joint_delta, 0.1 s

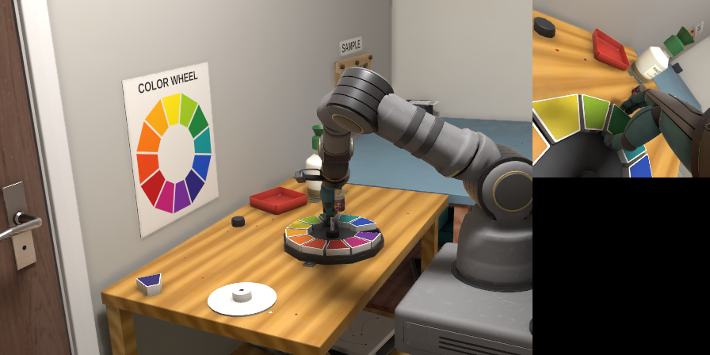R joints -30 55 -65 110 63 24 -2, 478 -227 34, 0 4 -100, 46 -89 -4, 43, tips 13 14 104, 18 69 105, 4 70 106. Torso joints 532. Base. Camera -119 1017 552, 50 -82 -29, -86 -51 -6

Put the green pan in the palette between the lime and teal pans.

R508504502491494519504486t501516497i500485498m500489498 B500500500
